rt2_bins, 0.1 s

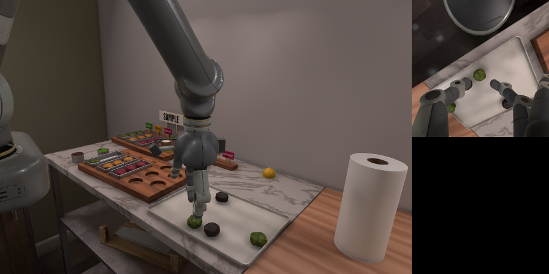R 431 -187 72, 1 3 -100, 42 90 3, 42, tips 0 -33 176, 30 124 157, 0 32 178, -30 124 157. Base. Camera 85 -621 392, 63 73 -28, 76 -65 3

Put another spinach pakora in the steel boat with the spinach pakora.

0 128 128 120 128 128 128 186 128 128 128 128 128 128 128 128 128 128 128 128 128 128 128
